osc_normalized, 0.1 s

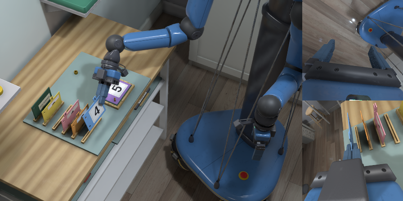R 596 -224 109, 68 46 -57, 39 -88 -26, 6. L 267 282 106, 3 -1 -100, -69 -72 -1, 94. Base. Camera 1164 850 1607, -38 -50 -78, -80 61 0

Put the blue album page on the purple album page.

[-0.052, -0.027, -0.006, 0.096, 0.045, -0.009, 1.00, 0.000, 0.000, 0.000, 0.000, 0.000, 0.000, -1.00, 0.000, 0.000, 0.000]
